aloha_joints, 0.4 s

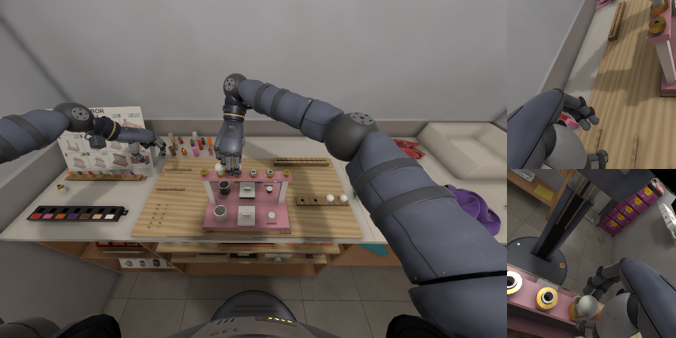R joints 90 -2 -87 51 124 -107 -110, 493 53 1067, -1 1 -100, -98 19 1, 31, tips 15 24 125, 24 69 125, 6 69 125, -10 40 66, -21 39 59. L joints 106 68 -114 88 121 -50 -43, 563 357 1034, 1 0 -100, -64 77 0, 35, tips 16 -22 124, 23 -72 125, 6 -72 125, -10 -40 66, -21 -39 59. Torso joints 746. Base. Head 0 48. Camera 129 0 1455, 67 0 -74, 0 -100 0
[1.848, 1.180, -1.998, 1.529, 2.107, -0.879, -0.744, 0.37, 0.016, -0.022, 0.124, 0.023, -0.072, 0.125, 0.006, -0.072, 0.125, -0.010, -0.040, 0.066, -0.021, -0.039, 0.059, 1.576, -0.042, -1.523, 0.892, 2.160, -1.863, -1.916, 0.32, 0.015, 0.024, 0.125, 0.024, 0.069, 0.125, 0.006, 0.069, 0.125, -0.010, 0.040, 0.066, -0.021, 0.039, 0.059, 0.746, 0.000, 0.000, 0.000, 0.001, 0.837]

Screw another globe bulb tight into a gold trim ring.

[1.854, 1.178, -2.002, 1.529, 2.109, -0.879, -0.744, 0.37, 0.015, -0.022, 0.124, 0.023, -0.072, 0.125, 0.006, -0.071, 0.125, -0.010, -0.040, 0.065, -0.021, -0.039, 0.059, 1.638, -0.169, -1.652, 0.756, 2.153, -2.015, -2.294, 0.31, 0.015, 0.024, 0.125, 0.024, 0.069, 0.125, 0.006, 0.069, 0.125, -0.010, 0.041, 0.065, -0.021, 0.039, 0.059, 0.745, 0.000, 0.000, 0.000, 0.001, 0.837]
